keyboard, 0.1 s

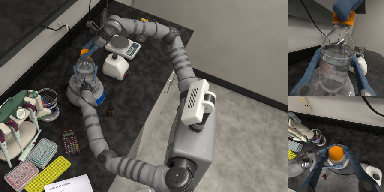R -151 1138 1266, -58 82 0, -2 -1 100, 52. L -150 1262 1266, -14 4 99, 99 0 14, 104. Camera 1478, 11 75 65, 99 -15 0

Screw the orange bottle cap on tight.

R> d1 e7 x17 L> x19
